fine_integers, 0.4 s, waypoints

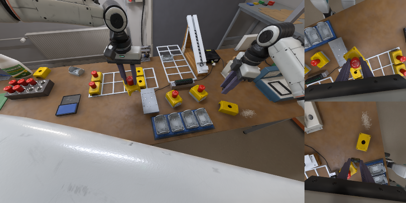R 560 -282 133, 0 0 -100, -100 3 0, 35. L 463 198 176, -1 0 -100, -16 99 0, 35. Base. Head 13 57. Camera 138 15 547, 53 12 -84, 22 -98 0
55967,-28151,13319,-21898,22458,29,3500,46305,19771,17583,2558,-31197,-27,3546,0,0,0,2183,10002

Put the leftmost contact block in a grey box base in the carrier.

55945,-28108,13337,-22021,22438,62,2542,46287,19797,17616,2525,-31201,25,2547,-1,-1,-2077,2177,9995
